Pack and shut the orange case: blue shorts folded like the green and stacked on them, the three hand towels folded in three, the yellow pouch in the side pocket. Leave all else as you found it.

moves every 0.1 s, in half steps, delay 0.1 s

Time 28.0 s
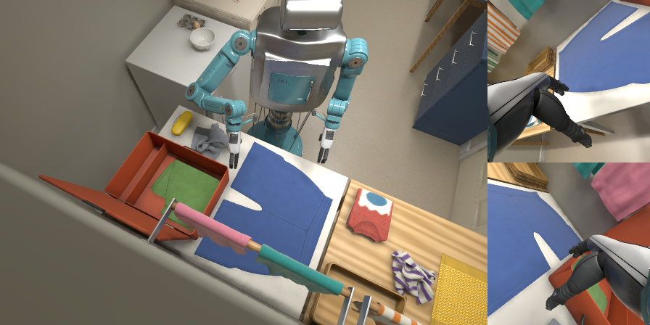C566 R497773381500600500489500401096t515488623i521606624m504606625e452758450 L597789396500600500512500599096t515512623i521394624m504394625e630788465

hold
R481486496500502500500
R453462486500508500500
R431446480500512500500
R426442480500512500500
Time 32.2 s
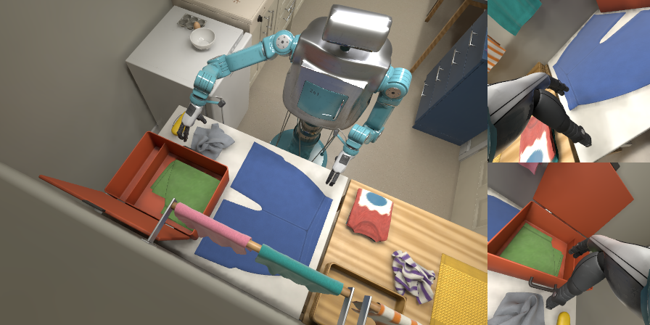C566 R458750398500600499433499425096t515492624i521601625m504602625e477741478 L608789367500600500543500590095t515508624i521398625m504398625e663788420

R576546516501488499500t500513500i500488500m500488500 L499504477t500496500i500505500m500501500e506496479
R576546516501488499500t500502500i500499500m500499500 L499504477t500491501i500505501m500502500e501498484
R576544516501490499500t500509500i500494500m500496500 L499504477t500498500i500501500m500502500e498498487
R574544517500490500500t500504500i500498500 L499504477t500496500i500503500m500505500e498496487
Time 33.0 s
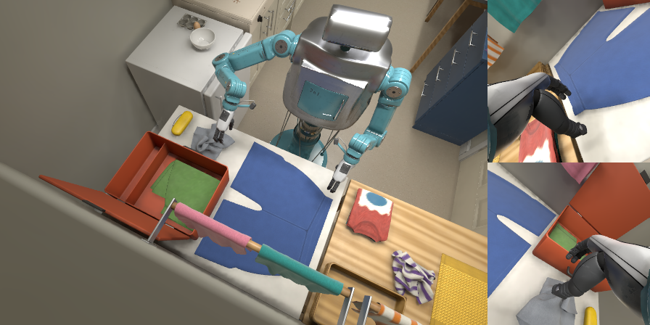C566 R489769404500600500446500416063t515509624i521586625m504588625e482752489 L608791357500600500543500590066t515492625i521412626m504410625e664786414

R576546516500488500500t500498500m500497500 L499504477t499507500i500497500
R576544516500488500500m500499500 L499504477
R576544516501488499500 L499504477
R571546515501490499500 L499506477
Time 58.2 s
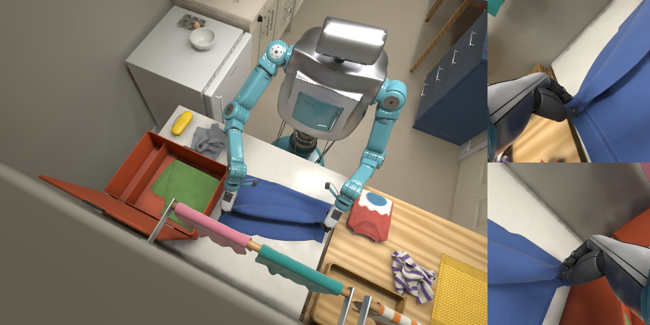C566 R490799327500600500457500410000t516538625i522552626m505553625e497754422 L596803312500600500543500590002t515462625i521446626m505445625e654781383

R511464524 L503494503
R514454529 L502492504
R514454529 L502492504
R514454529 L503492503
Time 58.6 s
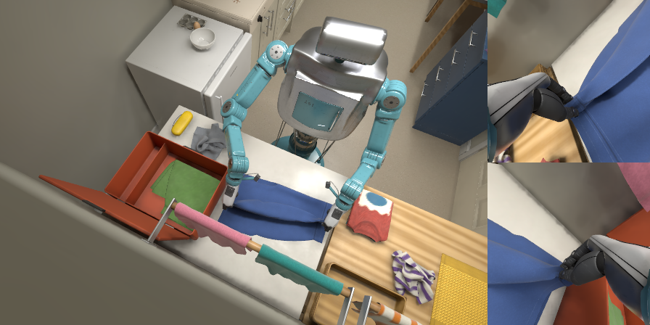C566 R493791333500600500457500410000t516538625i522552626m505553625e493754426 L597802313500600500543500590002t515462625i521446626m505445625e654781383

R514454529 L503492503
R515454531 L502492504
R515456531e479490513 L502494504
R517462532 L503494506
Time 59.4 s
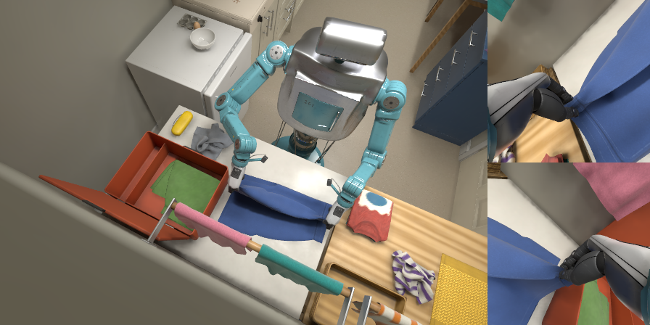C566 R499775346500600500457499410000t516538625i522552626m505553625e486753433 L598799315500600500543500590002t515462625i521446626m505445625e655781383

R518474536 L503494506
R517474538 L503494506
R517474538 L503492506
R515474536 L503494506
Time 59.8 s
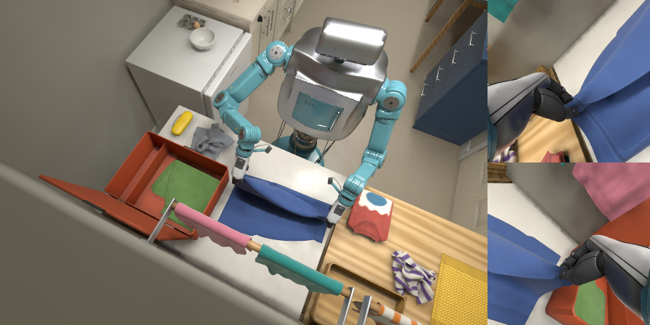C566 R503770354500600500457500410000t516538625i522552626m505553625e484753436 L598798316500600500543500590002t515462625i521446626m505445625e656781384

R515476531 L502496504
R505500510 L501500501
R494526486 L500504497
R486542471 L498508496
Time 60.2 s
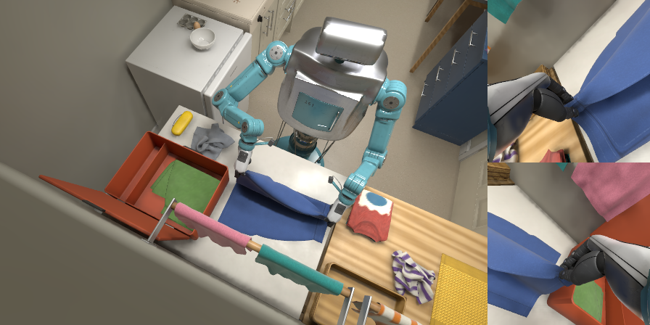C566 R504769357500600500457500410000t516538625i522552626m505553625e484754437 L599797317500600500543500590002t515462625i521446626m505445625e656781384

R486544468 L497508494
R486542471 L498508496
R486540471 L498506496
R485542469 L498506496
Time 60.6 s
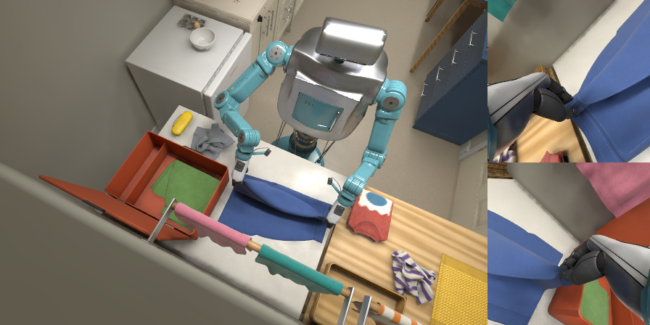C566 R501778350500600501457500410000t516538625i522552626m505553625e486756436 L598799316500600500543500590002t515462625i521446626m505445625e656781384

R486544471 L497508494
R485544469 L497510494
R483546468 L497512494
R485548467 L496512493
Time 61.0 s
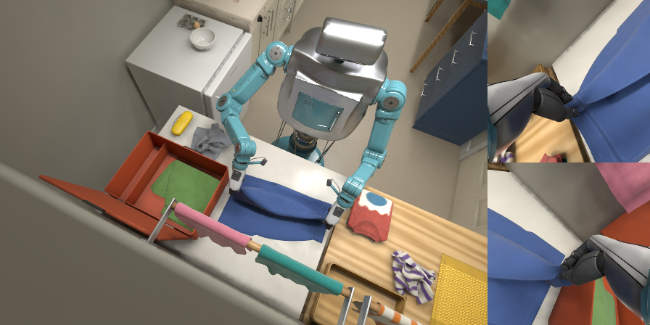C566 R498788344500600501457500410000t516538625i522552626m505553625e489757434 L598801315500600500543500590002t515462625i521446626m505445625e655781384

R486548468 L496514493
R485546469 L498514493
R485546469 L498514493
R486544471 L497514494
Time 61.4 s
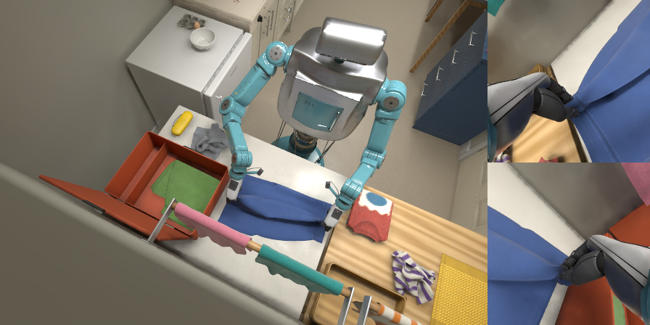C566 R495798337500600501457501410000t516538625i522552626m505553625e493759430 L597804313500600500543500590002t515462625i521446626m505445625e655781384

R486544474 L497514494
R488542475 L497514494
R488538478 L497514494
R494524486 L498510496
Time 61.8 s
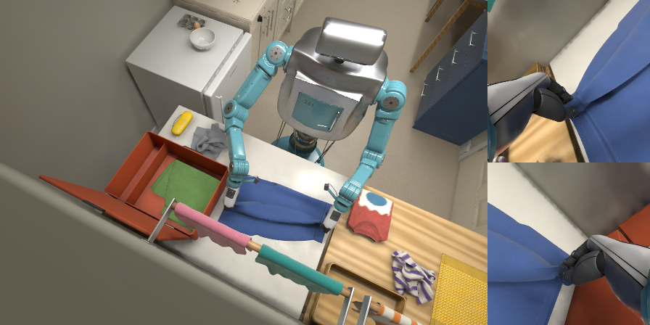C566 R492806332500600501457501410000t516538625i522552626m505553625e497759426 L596807312500600500543500590002t515462625i521446626m505445625e654781384

hold
hold
L501500501
hold
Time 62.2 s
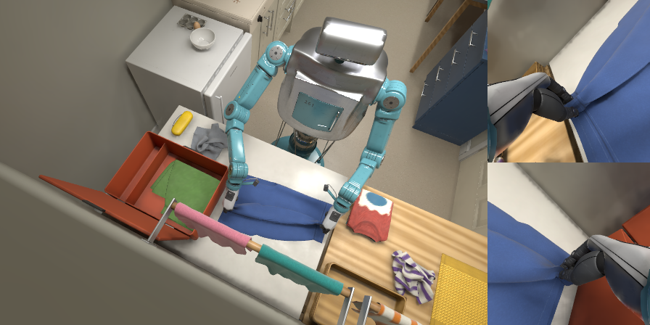C566 R492808331500600500457500410000t516538625i522552626m505553625e497759426 L596808312500600500543500590002t515462625i521446626m505445625e654781384

hold
R503482508e486492506 L500492503501500499500
R503462517501500499500 L500486506504500498500
R504452523503500497500 L499482507504500498500
R505454524504500498500 L499482507504500498500
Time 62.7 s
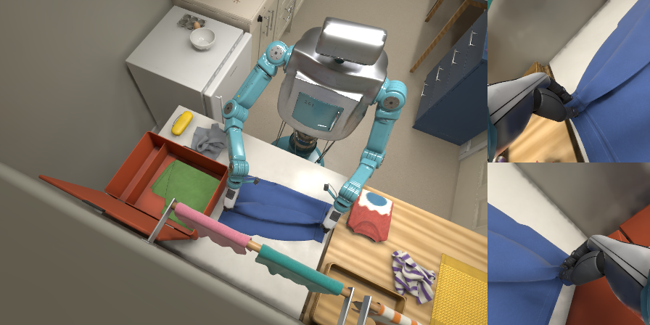C566 R492803333500600500457501410000t516538625i522552626m505553625e494758428 L596806313501600502543498590002t515462625i521446626m505445625e654781383

R504456523504500498500 L499482507506500497500
R504454523 L502484507506500497500
R504454523504500498500 L502484507504500498500
R505454524 L502482507504500498500
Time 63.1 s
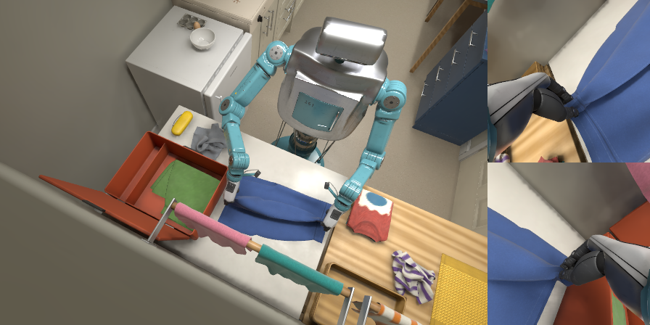C566 R493793338501600502457503410000t516538625i522552626m505553625e490756431 L596802314503600505543495590002t515462625i521446626m505445625e653780382

R504454523504500498500 L499482507504500498500
R504456523 L499484507506500497500
R507458525504500498500 L500488506506500497500
R508464532 L499492504506500497500
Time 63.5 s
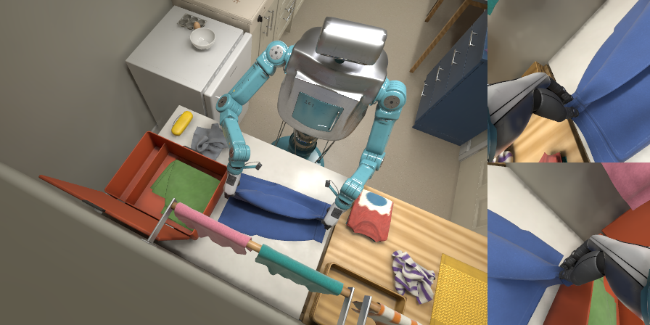C566 R494784343502600505457505410000t516538625i522552626m505553625e487754432 L596799316504600508543491590002t515462625i521446626m505445625e651779380

R511466535504500498500 L499494504506500497500
R511468535 L500494506506500497500
R511466532504500498500 L500494506506500497500
R511468532506500497500 L499494504506500497500
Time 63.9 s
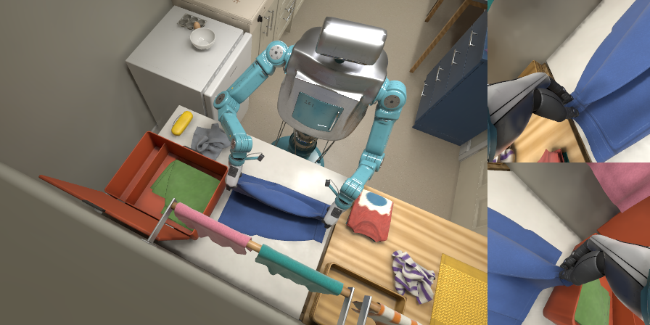C566 R497777350503600507457507410000t516538625i522552626m505553625e485753435 L596798317506599512542487590002t515463625i521446626m505446625e650778378

R511468532 L499494504506500497500
R508472529504500498500 L500496503506500497500
R500498508504500498500 L499500499508500497500
R489528482506500497500 L496506493510500495500
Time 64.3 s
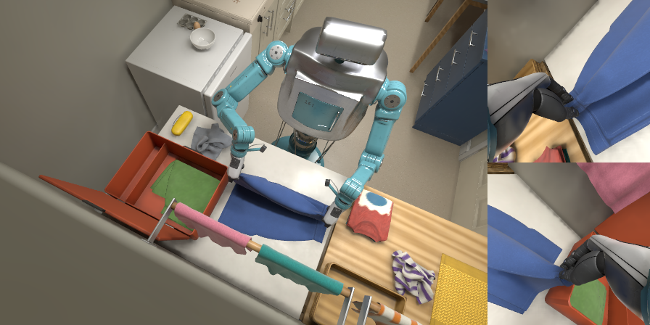C566 R499771357504599509457510410000t516538625i522552626m505553625e483751436 L596797318508598516542482589002t515463625i521446626m505446625e648777376

R486548468506500497500 L495512490510500495500
R483550465504500498500 L495514490510500495500
R485548467504500498500 L495512490511500494500
R485548467503500497500 L495512490513500495500
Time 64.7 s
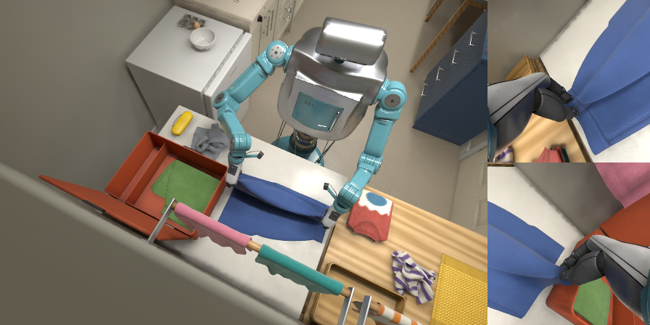C566 R496780351506599513457514411000t516538625i522552626m505553625e486753432 L595799316511597523541474587002t515463625i521446626m505446625e645775373

R485548467503500497500 L495512490513500495500
R485548469504500498500 L495512490510500495500
R485544469 L495514490510500495500
R486540471503500500500 L495516487510500495500
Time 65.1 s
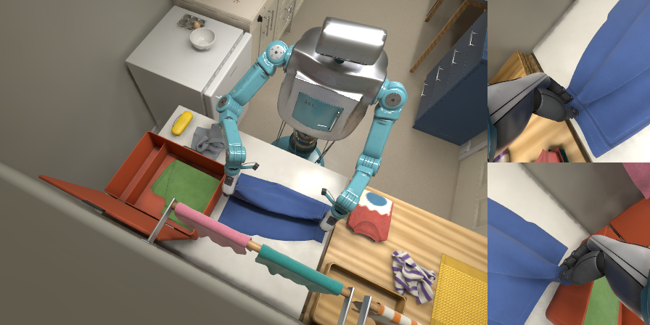C566 R493790344508598517458518411000t516538625i522552626m505553625e490753428 L595801315515594531540466585002t515463625i521446626m505446625e642772370

R488540472504500498500 L495516487511500494500
R488540472 L495514487510500495500e491478478
R488540472503500497500 L494516489510500495500e495478476
R488538472503500497500 L497516489510500495500e495478476
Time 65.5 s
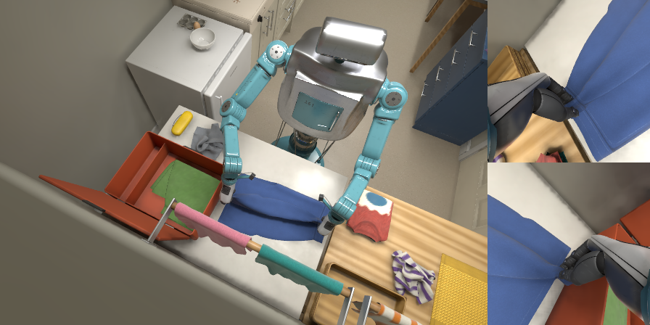C566 R490799338509598519458521412000t516538625i522552626m505553625e495752422 L594804312518591538539458582002t515463625i521446626m505446625e640768366

R488540472504500498500 L497516489511500494500e491478478
R488536472503500500500 L497514489510500495500m500510495e488476481
R492524485 Le493484488
R497508494 L499502499503500500500
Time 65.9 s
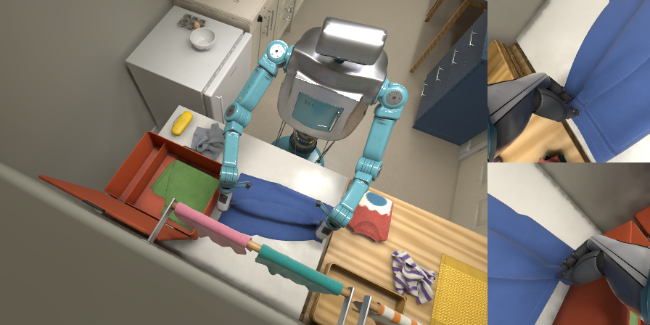C566 R488806333511597522459525412000t516538625i522552626m505553625e500749415 L593808310522587545537450578002t515463625i521446626m504446625e638764362

L500500500t504466484
hold
hold
hold
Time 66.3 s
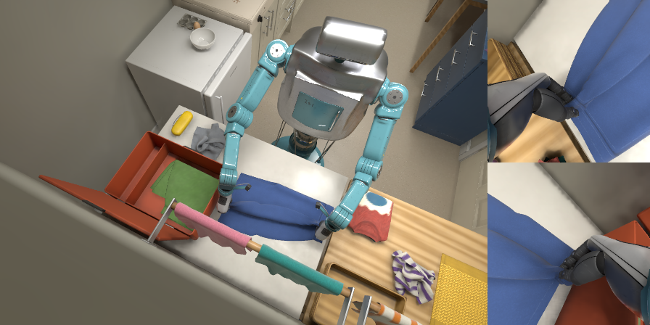C566 R487807332510597522459524412000t516538625i522552626m505553625e500749415 L593808310522586545537450578002t515463625i521446626m504446625e637763362

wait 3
R499500499499500501500t503530486 L500500497497500500500
R497502494t502520491i498488494m499499498 L498500496494500503500t502477490i499512494m501503497
R498502493496500502500t500497499i499509500m499512500 L497500494493500504500t500501498i500491500m500488500
R500500492496500502500t499478501i500524500m499525501 L497500494494500503500t500521499i500480500m500478500
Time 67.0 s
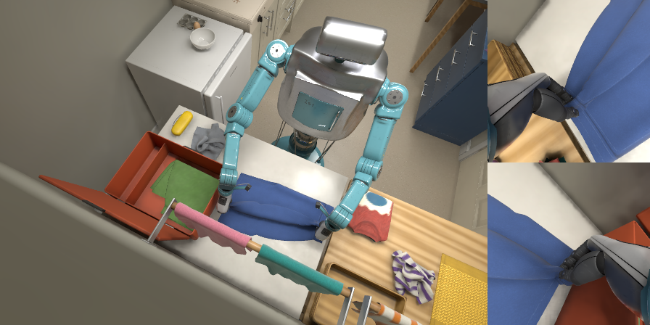C566 R487807332510597521458523412000t516539624i522553626m505554625e501749415 L592808310520588543538452579002t515462625i521445626m504445625e638764362

R497502494494500503500t499473501i499524500m500523501 L498498496493500502500t500526500i500476500
R498502493t500477500i499519499 L497498494493500502500t500524500i499479499m500484500
R498502493496500502500t500490499i499509499m500506500 L497500494493500504500t500510499i500491499
R500500492494500503500t500498499 L498500493493500504500t500502500
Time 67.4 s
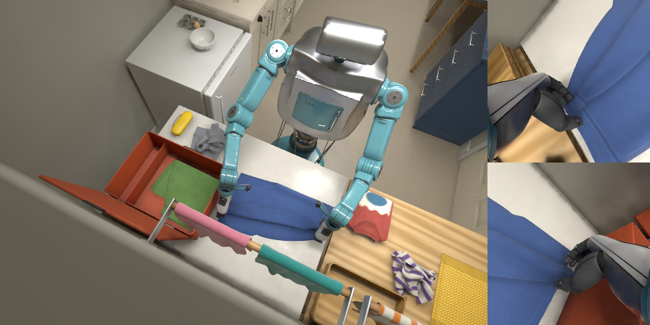C566 R487807330508598518458520411048t515515625i521577626m504578626e501749415 L592808308519590539538457582049t515486625i521420625m504423625e639765363

R497502492493500502500 L497500492492500503500i500501500m500499500
R495504487492500503500 L495500487490500505500
R494504483492500503500 L493502488490500505500
R497504483490500505500 L494502486490500505500
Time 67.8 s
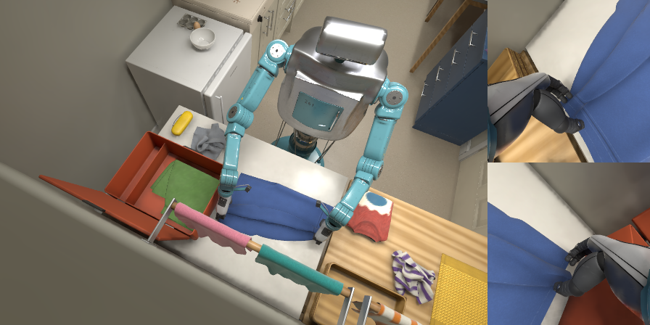C566 R486808328506599513458514411050t515514624i521579625m504579626e501750415 L591808306516593533540463584051t515486625i521420625m504420625e640766364

R495502485490500505500 L494502486490500505500
R494504486492500506500 L494502486489500506500
R495502485490500505500 L494502486489500506500
R497502483490500505500 L494502486489500506500
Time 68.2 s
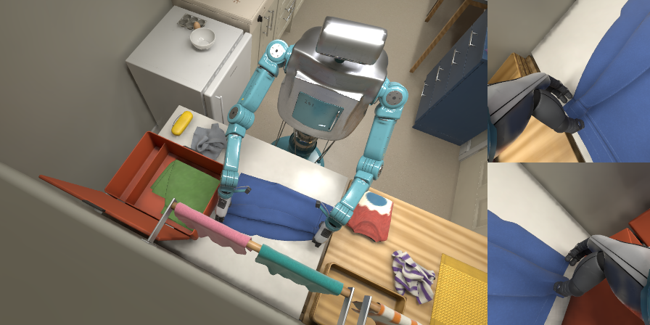C566 R485809324503600506457507410050t515514624i521579625m504579626e502750415 L589808303512596526541471586051t515486625i521420625m504420625e641767365

R495504485492500503500 L494502486489500503500
R495504485492500503500 L494502489490500505500
R495502490 L496500493494500503500
L500500497
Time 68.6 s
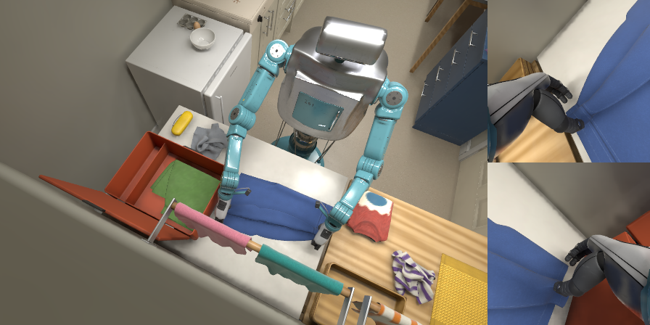C566 R484809321500600500457500410050t515514624i521579625m504579626e503750414 L588809300509598520542478588051t515486625i521420625m504420625e641768366

hold
hold
hold
R510494507494498503500 L500494508489502506500
R520486513488494507500 L502488518479504511500
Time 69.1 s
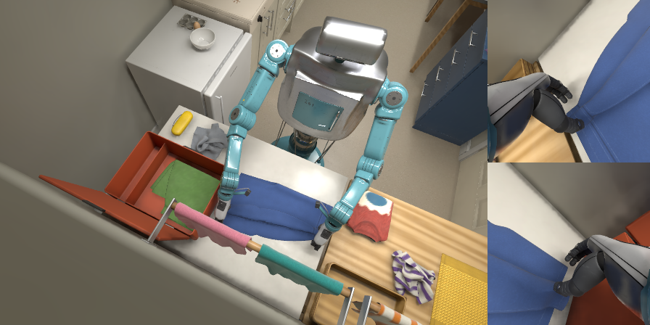C566 R484809321500600500457500410050t515514624i521579625m504579626e503751415 L588808300509598518542480588051t515486625i521420625m504420625e643769367

R525484520485492508500 L504486525474506514500
R525484520483492506500e469530551 L502486524474506514500
R525486518485494505500 L502486524475504512500
R525484518485494505500 L502486524475504512500
